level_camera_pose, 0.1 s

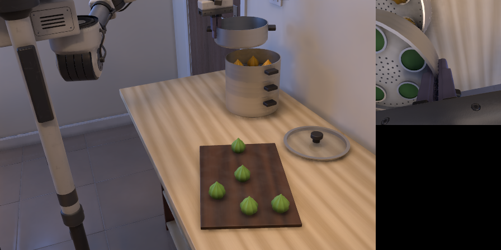R 77 384 1339, 1 100 0, -96 1 -29, 3. Base. Camera 644, -3 48 87, 100 6 0
R519596585501600500404501471003 B500500500

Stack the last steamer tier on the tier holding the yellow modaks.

R521596585502600500401502488000
